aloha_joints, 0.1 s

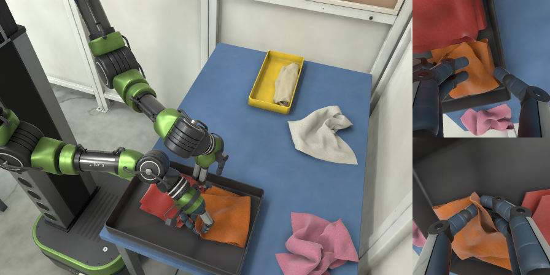R joints -17 5 85 -37 -39 -139, 621 -129 30, 33 -8 -94, -93 12 -34, 0, tips 0 -10 146, 12 6 147, -12 6 148. L joints -31 27 71 -42 -98 -85, 602 0 96, 10 -1 -99, 37 93 3, 36, tips 0 27 145, 12 -26 147, -12 -26 146. Torso joints 680. Base. Camera 790 -508 892, -25 61 -75, 93 38 0
[-0.544, 0.478, 1.232, -0.741, -1.710, -1.476, 0.29, 0.000, 0.027, 0.145, 0.012, -0.026, 0.147, -0.012, -0.026, 0.146, -0.289, 0.094, 1.484, -0.641, -0.681, -2.418, 0.00, 0.000, -0.010, 0.146, 0.012, 0.006, 0.147, -0.012, 0.006, 0.148, 0.680, 0.000, 0.000, 0.000]

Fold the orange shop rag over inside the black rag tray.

[-0.556, 0.424, 1.332, -0.788, -1.657, -1.576, 0.29, 0.000, 0.027, 0.145, 0.012, -0.026, 0.146, -0.012, -0.026, 0.146, -0.289, 0.094, 1.484, -0.642, -0.681, -2.418, 0.00, 0.000, 0.016, 0.132, 0.012, -0.012, 0.137, -0.012, -0.016, 0.137, 0.680, 0.000, 0.000, 0.000]
